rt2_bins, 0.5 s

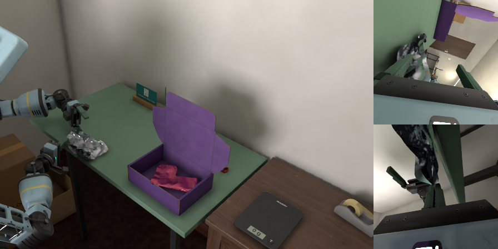R 465 244 41, 73 69 2, -12 15 -98, 2. L 555 241 91, 21 -95 -21, 10 -19 98, 110. Base. Camera 279 -1079 1000, 42 71 -56, 87 -48 5

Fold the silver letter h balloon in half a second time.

0 127 130 119 118 122 128 245 124 129 110 127 115 127 0 128 128 128
